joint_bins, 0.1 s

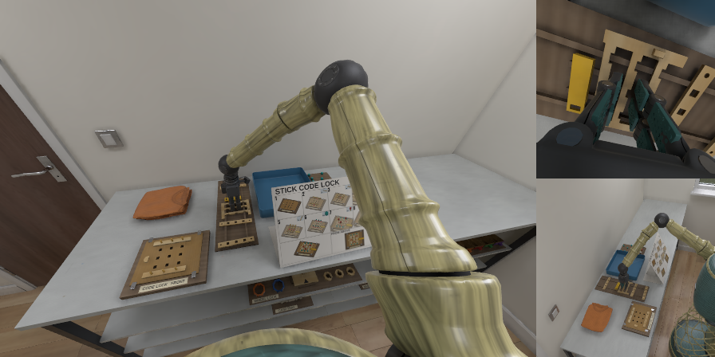R joints 121 11 35 94 -52 -47 -36, 778 -36 877, 0 0 -100, -100 5 0, 21. Torso joints 637. Base. Camera 134 -24 1500, 77 -21 -60, -27 -96 0

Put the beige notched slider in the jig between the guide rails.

128 128 128 128 128 128 128 48 128 128 128 128
